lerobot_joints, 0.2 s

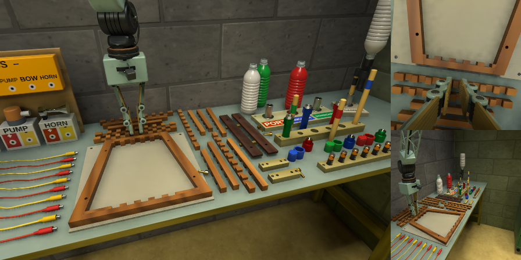R joints 22 63 79 0 39 -22, 888 -342 42, -1 1 -100, 0 100 1, 19. Torso joints 221. Base. Camera 152 -356 429, 84 -23 -50, -27 -96 -2
{"j1.pos": 21.8, "j2.pos": 63.1, "j3.pos": 78.8, "j4.pos": 0.3, "j5.pos": 38.6, "j6.pos": -21.9, "grip.pos": 11, "t1.pos": 221.1, "forward.pos": 0.0, "left.pos": 0.0, "turn_left.pos": 0.0}

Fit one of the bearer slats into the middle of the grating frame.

{"j1.pos": 21.6, "j2.pos": 63.3, "j3.pos": 79.0, "j4.pos": -0.3, "j5.pos": 37.5, "j6.pos": -21.3, "grip.pos": 11, "t1.pos": 221.3, "forward.pos": 0.0, "left.pos": 0.0, "turn_left.pos": 0.0}
